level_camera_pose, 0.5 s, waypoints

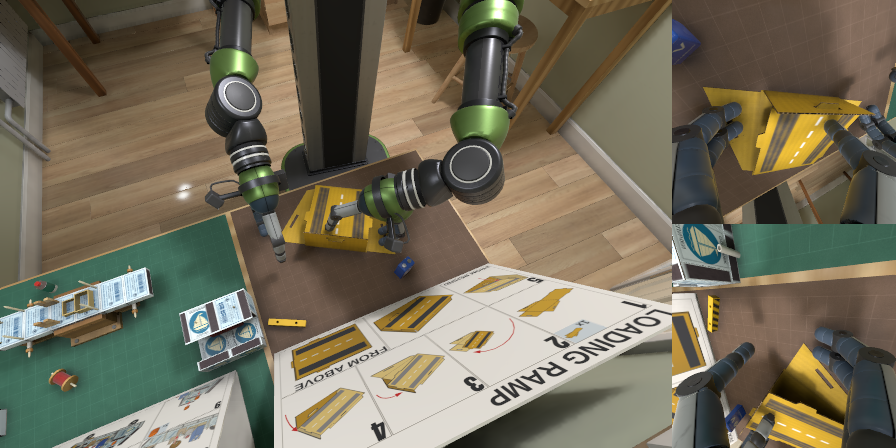R -113 539 234, 9 90 -42, -40 42 82, 65, tips 0 -42 146, 12 41 147, -12 39 146. L 43 537 253, -34 94 0, -94 -34 2, 90, tips 0 54 145, 12 -54 146, -12 -53 146. Base. Camera 1372, 0 90 44, 100 0 0
R472635308509590458460542582065t500500500i500500500m500500500 L511634313466594500406466502090t500500500i500500500m500500500 B500500500

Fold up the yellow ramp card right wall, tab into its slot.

R476636307509590458460542582066i500501500m500503501 L511636314464593501407464503097t500501501i500492499m500495501
